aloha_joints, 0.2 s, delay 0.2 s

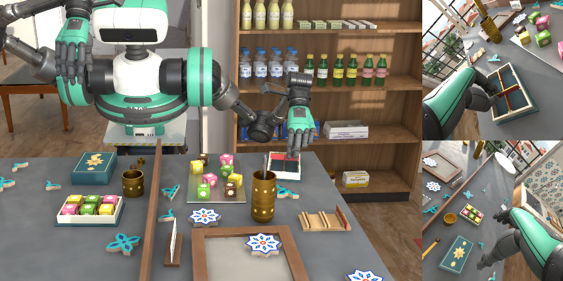R joints 152 42 -85 112 -79 98 -109, 423 -80 298, 0 0 -100, 100 0 0, 96, tips 15 -12 123, 21 106 124, 4 106 125, -13 107 122, -28 104 102. L joints -9 37 67 131 74 -96 -11, 350 474 44, 10 -2 -99, -99 7 -10, 0, tips 14 -39 124, 24 -51 126, 6 -53 125, -10 -43 56, -21 -40 52. Torso joints 143. Base. Camera 1572 255 602, -92 -1 -39, -1 100 0
[-0.152, 0.649, 1.161, 2.279, 1.286, -1.674, -0.198, 0.00, 0.014, -0.039, 0.124, 0.024, -0.051, 0.126, 0.006, -0.053, 0.125, -0.010, -0.043, 0.056, -0.021, -0.040, 0.052, 2.658, 0.727, -1.483, 1.951, -1.370, 1.710, -1.897, 1.00, 0.015, -0.012, 0.123, 0.021, 0.106, 0.124, 0.004, 0.106, 0.125, -0.013, 0.107, 0.122, -0.028, 0.104, 0.102, 0.143, 0.000, 0.000, 0.000]

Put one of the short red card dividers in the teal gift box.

[-0.171, 0.604, 1.141, 2.283, 1.260, -1.642, -0.234, 0.00, 0.016, -0.050, 0.120, 0.023, -0.046, 0.124, 0.006, -0.048, 0.123, -0.010, -0.042, 0.057, -0.020, -0.040, 0.053, 2.658, 0.727, -1.483, 1.951, -1.370, 1.710, -1.897, 1.00, 0.015, -0.012, 0.123, 0.021, 0.106, 0.124, 0.004, 0.106, 0.125, -0.013, 0.107, 0.122, -0.028, 0.104, 0.102, 0.143, 0.000, 0.000, 0.000]
